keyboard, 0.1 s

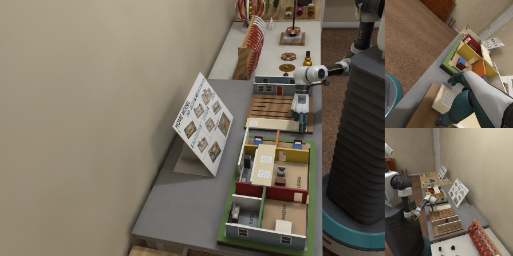R 396 1032 1253, 0 100 1, -26 1 -96, 87, tips 15 -4 124, 24 97 125, 6 97 125, -10 40 66, -22 39 59. Base. Camera 1078, -7 62 78, 99 12 0

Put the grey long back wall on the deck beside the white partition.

> x1
